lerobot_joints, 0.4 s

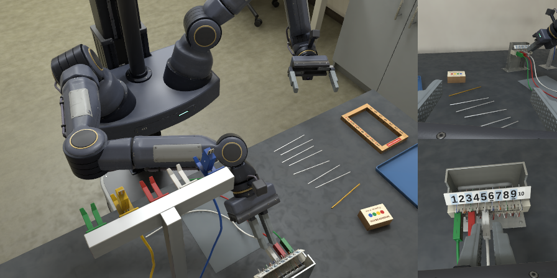R joints 11 82 71 73 51 -70 67, 709 -7 138, 72 0 -69, 0 -100 0, 13. L joints 67 29 2 117 81 79 17, 395 401 176, 88 -48 -7, -48 -88 1, 110. Torso joints 473. Base. Camera 986 -323 936, -57 34 -75, 51 86 0
{"right_j1.pos": 11.0, "right_j2.pos": 82.3, "right_j3.pos": 70.9, "right_j4.pos": 72.6, "right_j5.pos": 51.3, "right_j6.pos": -70.0, "right_j7.pos": 67.1, "right_grip.pos": 12, "left_j1.pos": 67.3, "left_j2.pos": 29.0, "left_j3.pos": 1.6, "left_j4.pos": 116.7, "left_j5.pos": 80.6, "left_j6.pos": 79.4, "left_j7.pos": 17.4, "left_grip.pos": 100, "t1.pos": 472.6, "forward.pos": 0.0, "left.pos": 0.0, "turn_left.pos": 0.0}

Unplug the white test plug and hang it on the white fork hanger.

{"right_j1.pos": 10.6, "right_j2.pos": 83.4, "right_j3.pos": 70.3, "right_j4.pos": 70.4, "right_j5.pos": 50.8, "right_j6.pos": -68.3, "right_j7.pos": 66.4, "right_grip.pos": 12, "left_j1.pos": 67.3, "left_j2.pos": 29.0, "left_j3.pos": 1.6, "left_j4.pos": 116.7, "left_j5.pos": 80.6, "left_j6.pos": 79.4, "left_j7.pos": 17.4, "left_grip.pos": 100, "t1.pos": 472.6, "forward.pos": -0.1, "left.pos": 0.0, "turn_left.pos": 0.0}
